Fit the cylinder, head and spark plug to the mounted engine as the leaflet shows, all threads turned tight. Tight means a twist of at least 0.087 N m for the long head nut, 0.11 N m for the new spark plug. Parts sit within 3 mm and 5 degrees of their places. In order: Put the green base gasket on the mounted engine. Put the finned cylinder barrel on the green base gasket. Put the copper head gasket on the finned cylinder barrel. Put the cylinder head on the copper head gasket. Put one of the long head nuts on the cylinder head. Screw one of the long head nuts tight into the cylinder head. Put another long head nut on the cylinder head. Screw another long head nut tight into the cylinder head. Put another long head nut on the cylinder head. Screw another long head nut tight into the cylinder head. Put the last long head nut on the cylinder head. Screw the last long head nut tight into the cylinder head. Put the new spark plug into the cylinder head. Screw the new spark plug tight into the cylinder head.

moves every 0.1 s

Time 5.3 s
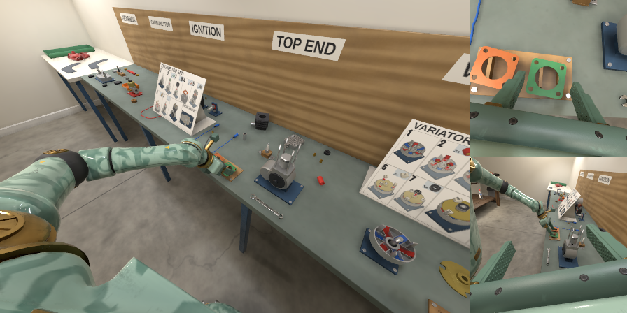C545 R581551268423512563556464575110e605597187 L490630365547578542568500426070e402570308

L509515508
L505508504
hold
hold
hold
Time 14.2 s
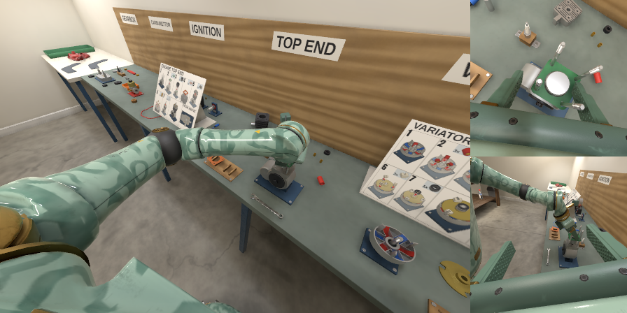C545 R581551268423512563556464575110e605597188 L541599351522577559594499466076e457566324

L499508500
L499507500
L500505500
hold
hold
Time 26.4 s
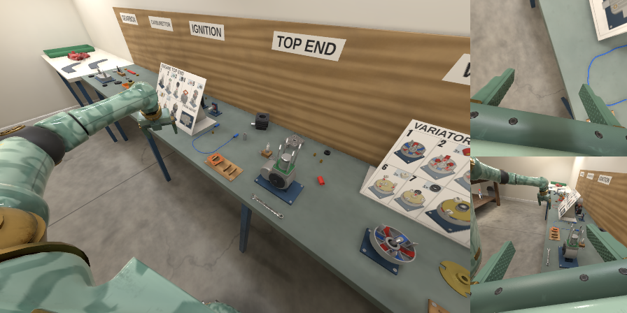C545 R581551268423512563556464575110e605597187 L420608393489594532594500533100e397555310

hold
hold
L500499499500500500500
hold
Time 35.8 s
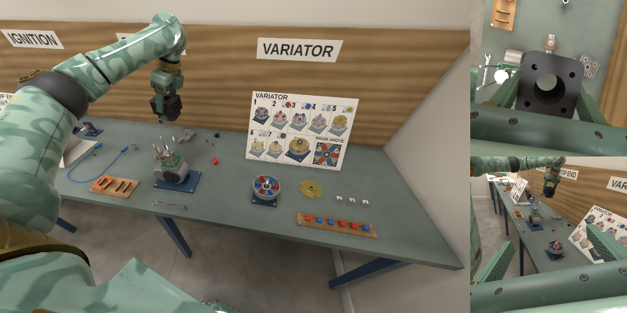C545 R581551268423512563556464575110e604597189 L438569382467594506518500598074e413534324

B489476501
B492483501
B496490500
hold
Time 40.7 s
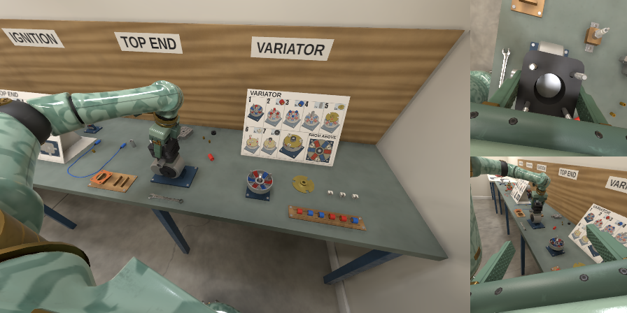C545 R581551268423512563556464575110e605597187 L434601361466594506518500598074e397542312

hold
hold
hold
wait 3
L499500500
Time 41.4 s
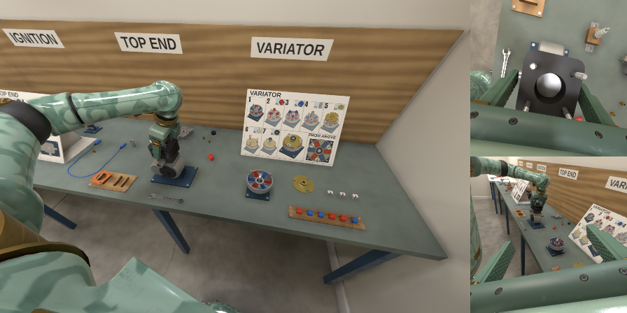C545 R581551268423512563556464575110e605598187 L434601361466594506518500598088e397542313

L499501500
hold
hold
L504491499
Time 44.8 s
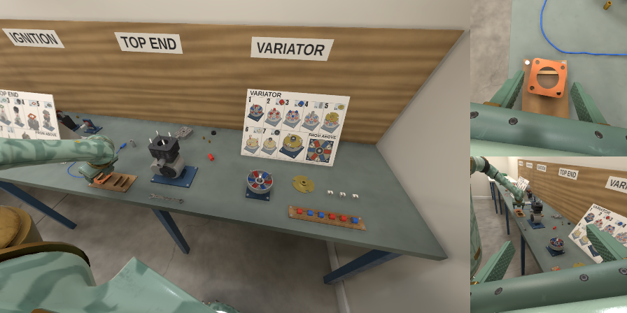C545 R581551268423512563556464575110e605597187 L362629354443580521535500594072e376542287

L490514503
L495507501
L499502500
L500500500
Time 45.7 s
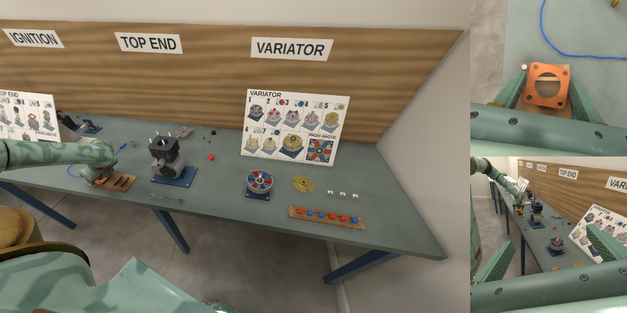C545 R581551268423512563556464575110e605598187 L359634355444580521535500594067e377543289

hold
L500500500500500500495
hold
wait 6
L501501500
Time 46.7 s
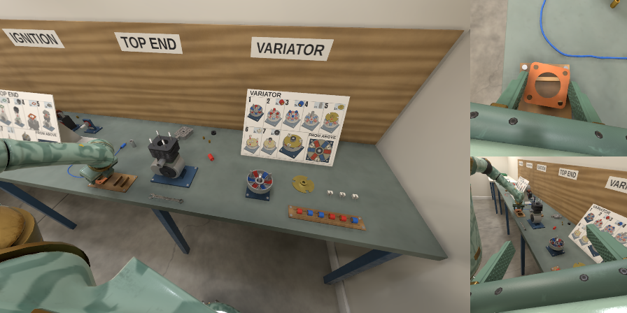C545 R581551268423512563556464575110e605598187 L359633355443580521535500594062e377543290

hold
hold
hold
L504485502
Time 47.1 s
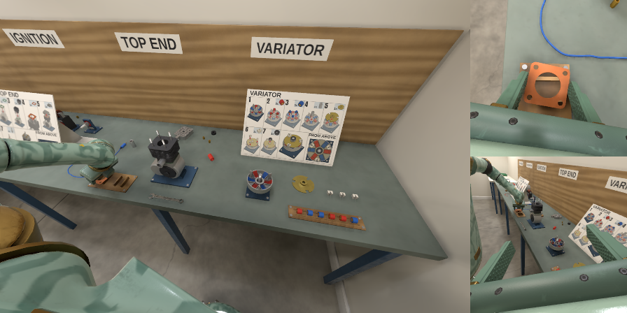C545 R581551268423512563556464575110e605597187 L359633355443580521535500594062e378544290

L510469504500499499500
L519457508500498500500
L528451512500497501500
L534451515500497501500
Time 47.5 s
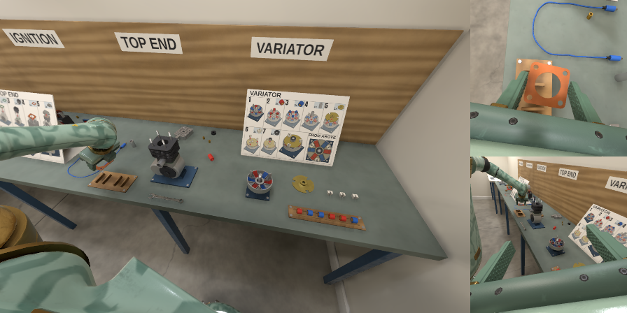C545 R581551268423511563556464575110e605598187 L369614359443580519532500595062e376541287

L538453517500497500500
L541455518500496500500
L543457519500496501500e517498529
L546461520500497501500e523495533
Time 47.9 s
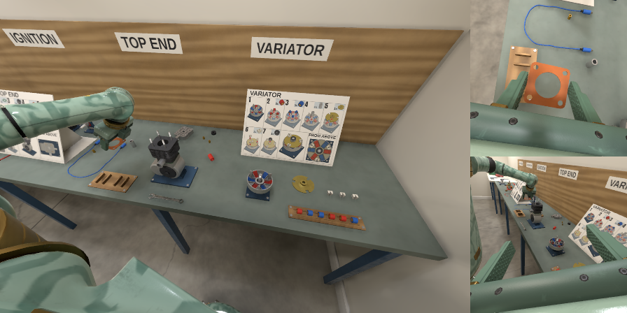C545 R581552268423512563556464575110e605598187 L387595367442580517527500596062e381541296

L548463521500497500500
L549468521500497500500
L551471522500497500500
L553474522500497501500
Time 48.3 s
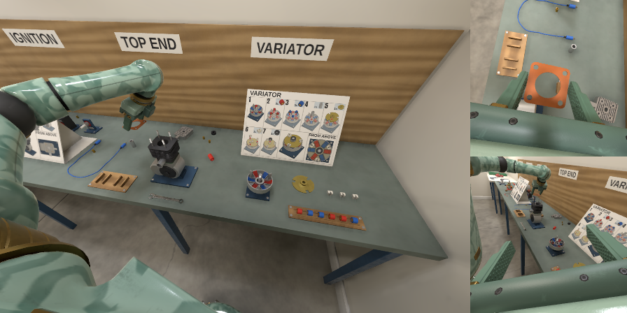C545 R581551268423512563556464575110e605598187 L409582377442580513523500597062e395537311

L554478523500497501500
L554483523501497500500
L553487522501497500500
L547491519500498500500
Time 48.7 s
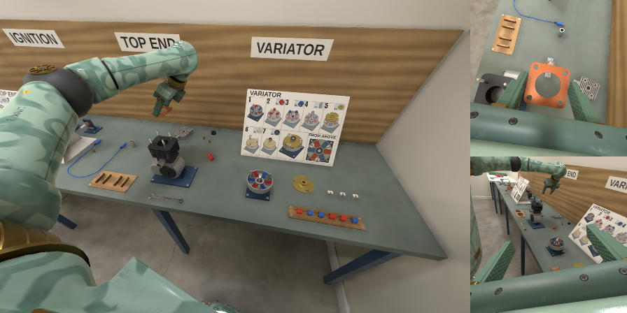C545 R581551268423512563556464575110e605597187 L430575386441580511518500598062e418532324

L537495515500499500500
L520499508
hold
hold
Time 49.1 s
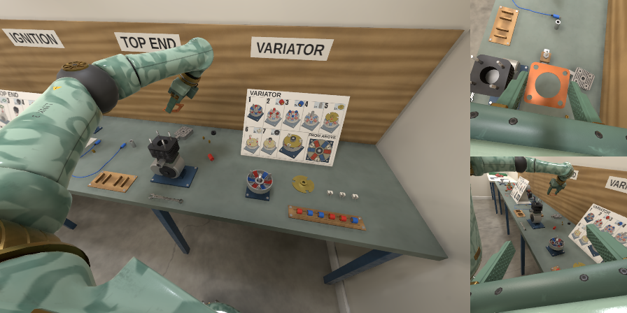C545 R581551268423512563556464575110e605597187 L440574390440580510517500599062e429532327

hold
hold
hold
L499499500
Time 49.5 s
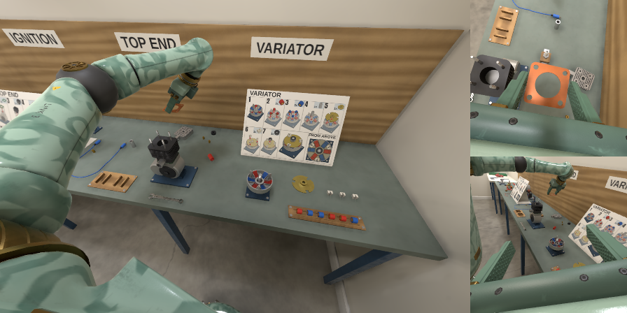C545 R581551268423512563556464575110e605597187 L440574390440580510517500599062e429532327

L499498500
hold
hold
hold
L497502487
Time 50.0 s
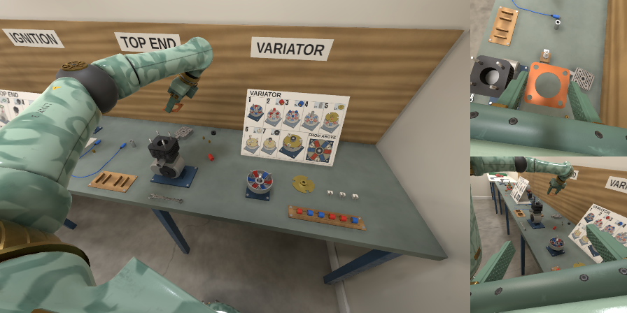C545 R581551268423512563556464575110e605597187 L440574390440580510517500599062e429532327

L494505473
L491506467
L492506468
L493506470
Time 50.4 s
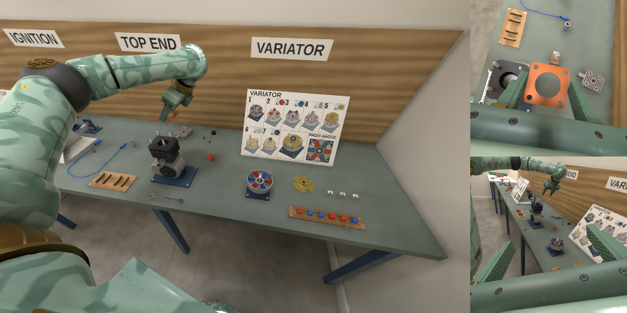C545 R581551268423511563556464575110e605598187 L437576378440580511518500598062e417529324

L493507471
L493507473500499500500e485490492
L494507476
L495507479
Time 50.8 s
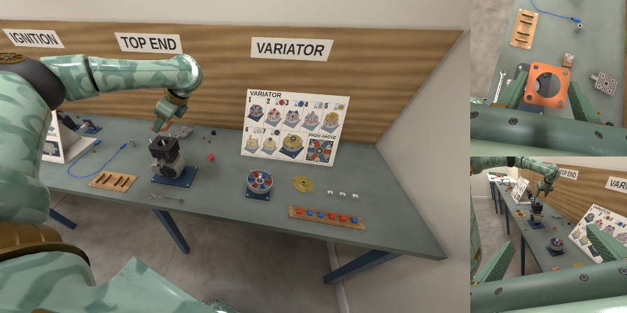C545 R581552268423511563556464575110e605598187 L435580367440580511517500599062e409527320

L496509482
L498509489
L499508495
L500509498
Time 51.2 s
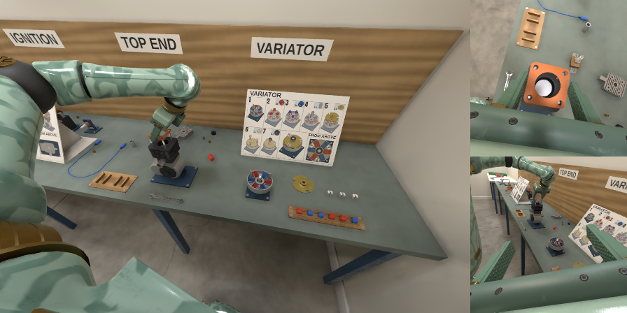C545 R581552268423512563556464575110e605598187 L434583361440580510517500599062e407528318

L500510499
L500513500
L500517500
L500515500
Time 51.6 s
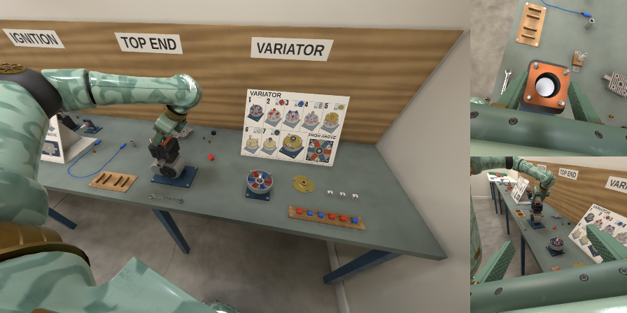C545 R581552268423512563556464575110e605598187 L434590361440579510517500599062e407531319

L500510500
L500504499
hold
hold
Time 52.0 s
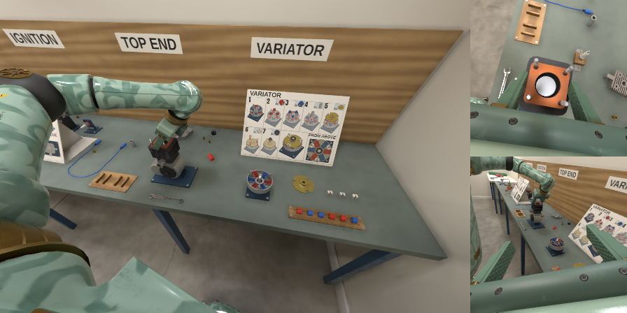C545 R581552268423512563556464575110e605598187 L434592361440580510517500599062e407532319

L500501500500500500514
hold
hold
L499500500
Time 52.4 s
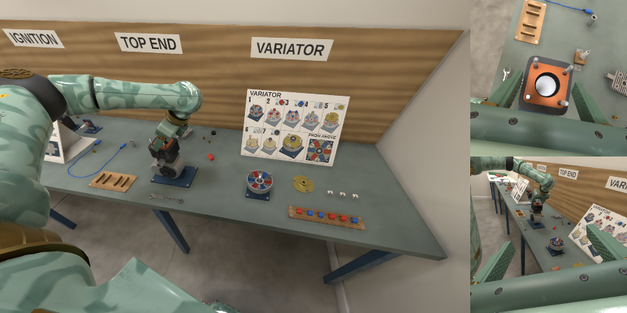C545 R581552268423512563556464575110e605598187 L434593361440579510517500599076e407532319

hold
hold
hold
L506491499500500500518
L512482498500502499500
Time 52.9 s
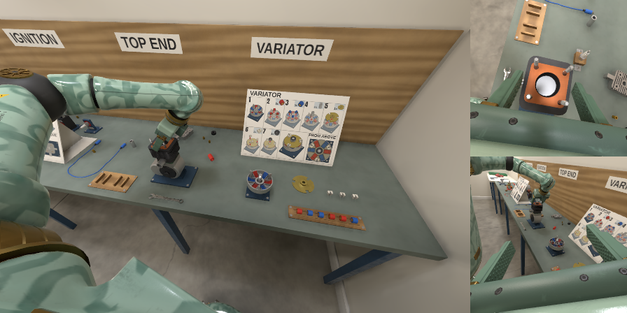C545 R581552268423512563556464575110e605598187 L435591361440580510517500599083e408531319

L514477499499510498500
L511476502499519497500
L505477510498527496500
L500480517497534495500
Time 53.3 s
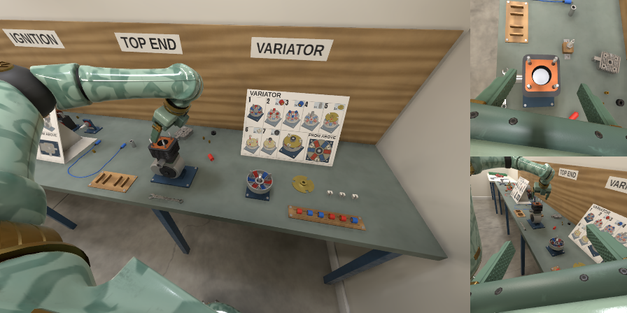C545 R581552268423511563556464575110e605598187 L439582362447582521537500593094e404530317

L494489522497537495500
L490498525496537496500
L489505525495537497500
L489509524495537497500
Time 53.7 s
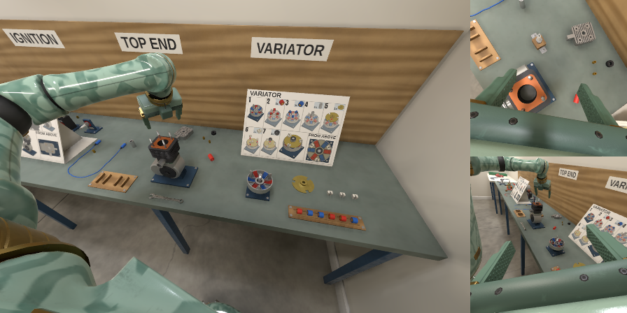C545 R581552268423512563556464575110e605598187 L436579373473587540584501554094e393537309

L490513523495537497500
L490515521494538498500
L491517520494538499500
L492519518494537499500
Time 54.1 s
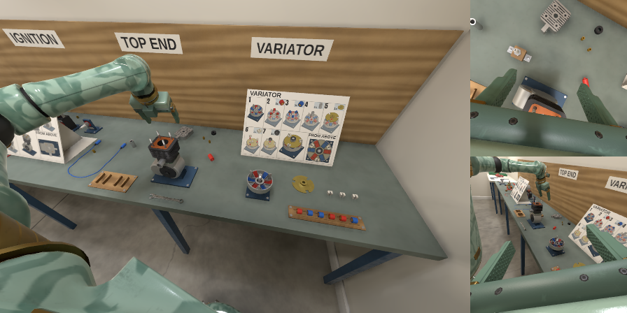C545 R581552268423512563556464575110e605598187 L431585383499591540600501500094e388539304

L493520516495535500500
L495519513496531501500
L498511507497519500500
L500503502
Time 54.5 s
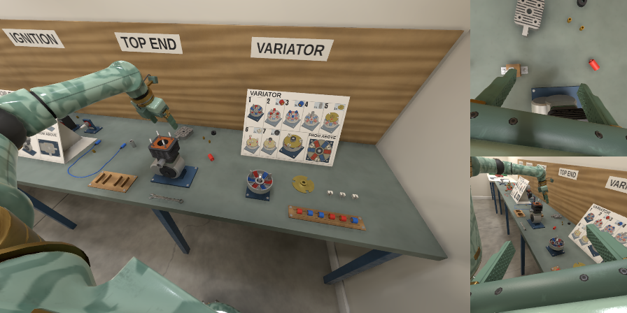C545 R581552268423512563556464575110e605598187 L429592389515594531591500458094e390542306

hold
hold
hold
B502501500
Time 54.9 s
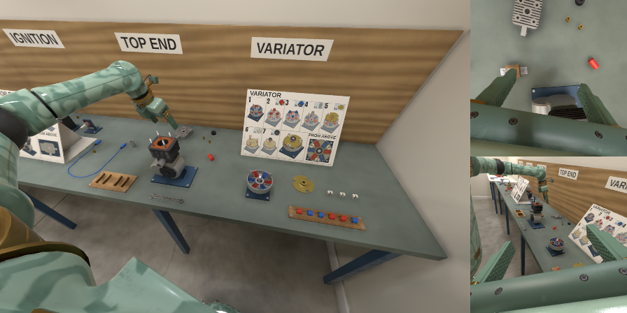C545 R581552268423512563556464575110e605598187 L429592389515594531591500458094e390542307

B507504500
B512506500
B516508500
B520511500
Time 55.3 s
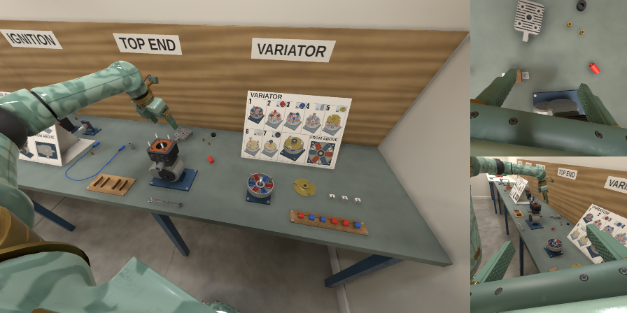C545 R581552268423512563556464575110e605598187 L429592389515594531591500458094e390542307

B523513500
B525514500
B527514500
B528515500
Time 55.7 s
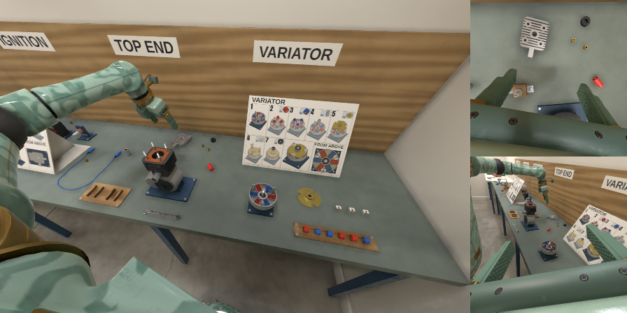C545 R581552268423512563556464575110e605598189 L429592389515594531591500458094e390542308

B528515500
B527515500
B526514500
B524512500
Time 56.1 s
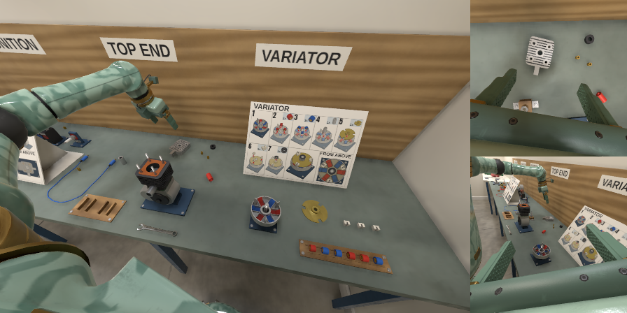C545 R581552268423512563556464575110e605598187 L429592389515594531591500458094e390542306

B521511500
B517509500
B512507500
B508504500
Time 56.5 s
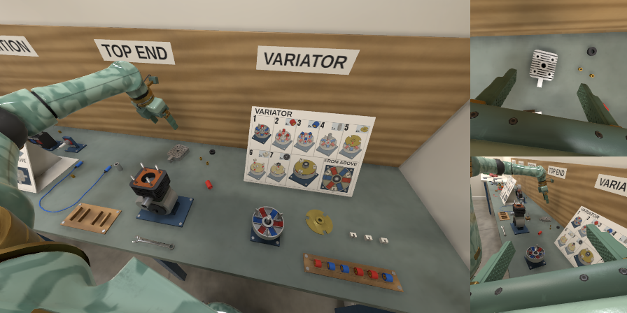C545 R581552268423512563556464575110e605597187 L429593389515594531591500458094e390542306

hold
L500499499
hold
hold
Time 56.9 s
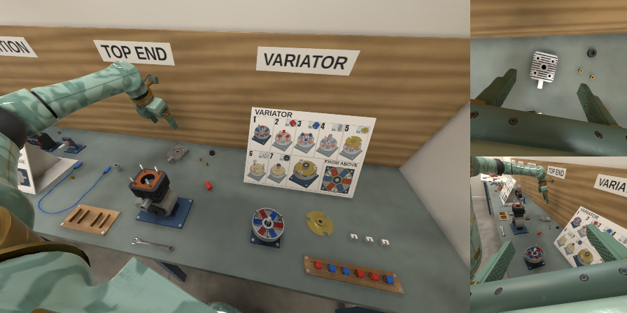C545 R581552268423511563556464575110e605598187 L429592389515594531591500458094e390542307

hold
hold
hold
L499513499
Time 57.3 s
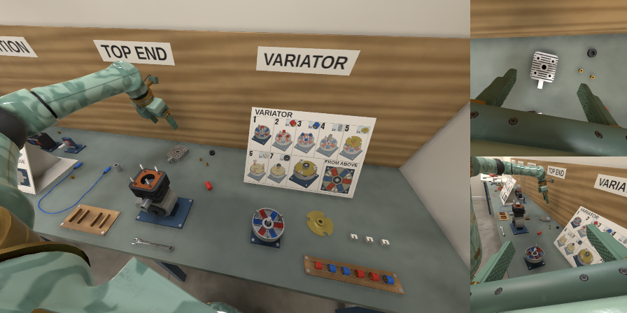C545 R581552268423512563556464575110e605598187 L429592389515594531591500458094e390542307

L499529499
L498540499
L498545498
L498541498
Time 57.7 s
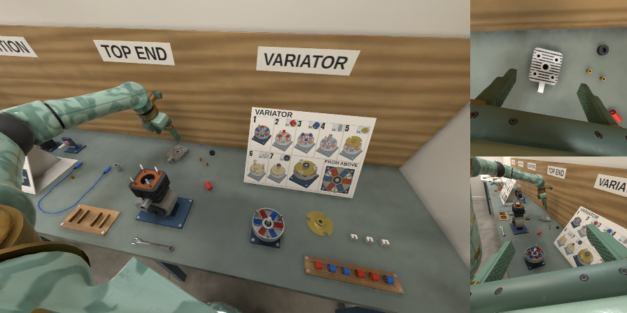C545 R581552268423512563556464575110e605598187 L428609388515594531591500458094e391546307

L498532498
L499517498
L500505499
hold
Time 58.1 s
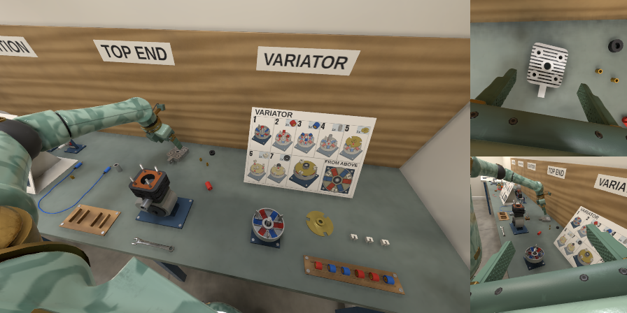C545 R581552268423512563556464575110e605598187 L428618388515594531591500458094e391549307

hold
L501513505
L503527510
L505533512
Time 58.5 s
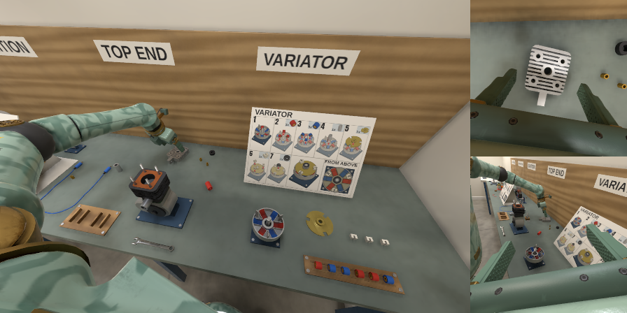C545 R581552268423512563556464575110e605598187 L429625391515594531591500458094e395551309

L505531511
L504525508
L503518505e512507507
L502509503
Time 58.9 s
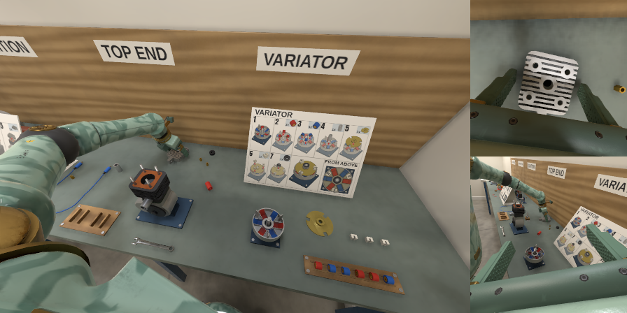C545 R581552268423512563556464575110e605598187 L430636394514594531591500458094e401557313

hold
hold
hold
L499500499500499500460
L500500499500500500460
